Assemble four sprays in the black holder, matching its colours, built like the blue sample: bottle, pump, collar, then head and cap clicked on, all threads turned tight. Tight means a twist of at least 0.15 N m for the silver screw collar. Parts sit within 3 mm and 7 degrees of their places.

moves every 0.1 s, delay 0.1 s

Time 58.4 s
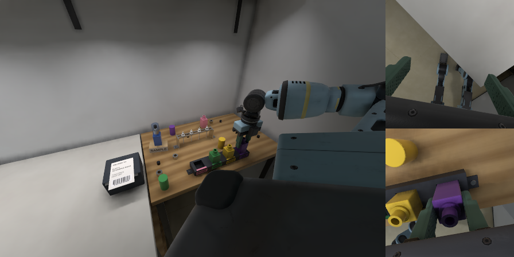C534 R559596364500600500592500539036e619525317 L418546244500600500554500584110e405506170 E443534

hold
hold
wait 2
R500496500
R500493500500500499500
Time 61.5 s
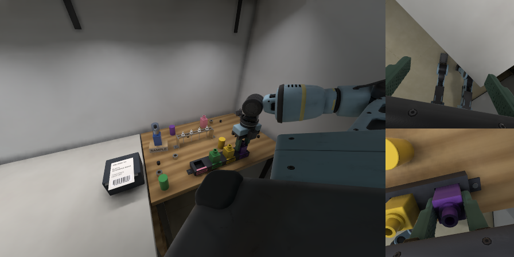C534 R559601364500600500592500539036e618524319 L418546244500600500554500584110e405506170 E443534

hold
R500501500500500500512
hold
hold
hold
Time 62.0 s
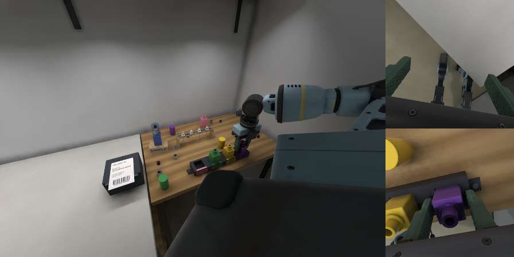C534 R559602364500600500592500539048e618524319 L418546244500600500554500584110e405506170 E443534

R500497500
R499490501500501500500e502502498
R498481504500503500500e501502499
R495473509501506500500e498501503
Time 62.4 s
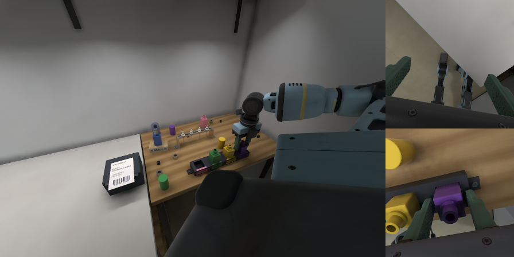C534 R559597364500600500593500537048e618525318 L418546244500600500554500584110e405506170 E443534

R491471514500510500510e495501509
R487475519500514500500e490503516
R485482522500516500500
R485486523500517500500
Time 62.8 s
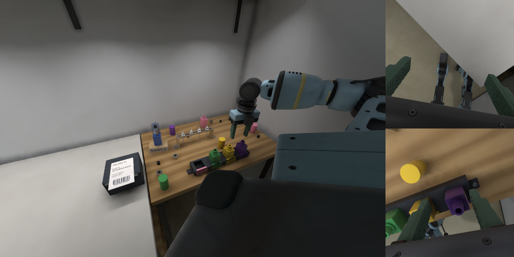C534 R554586372500600500598500519058e614526324 L418546244500600500554500584110e405506170 E443534

R485490524500518500500
R485493524500518500500
R484495524500518500500
R484497524500517500500
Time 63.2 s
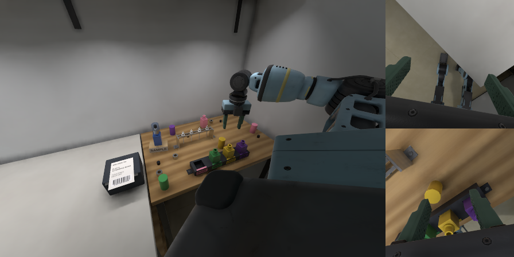C534 R547583382500600500600500492058e607529334 L418545244500600500554500584110e405506170 E443534

R484498525500517500500
R485499525500518500500
R485500524501518500500
R484501524501517500500
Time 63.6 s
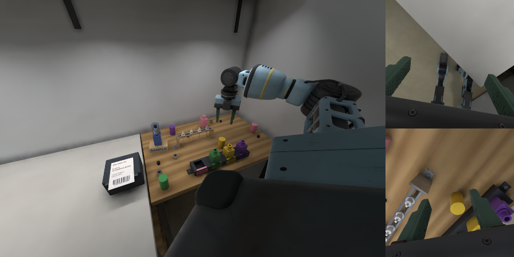C534 R540582393500600499594500466058e598535342 L418545244500600500554500584110e405506170 E443534

R484502524500518500500
R485503524500518500500
R485503525501517500500
R484503525501517500500
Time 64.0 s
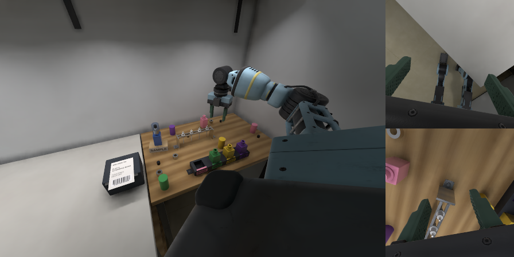C534 R534583404500600499582500442058e587542350 L418545244500600500554500584110e405506170 E443534

R484504524500518500500
R484505524500518500500e469510512
R484505524501517500500
R485504525501517500500
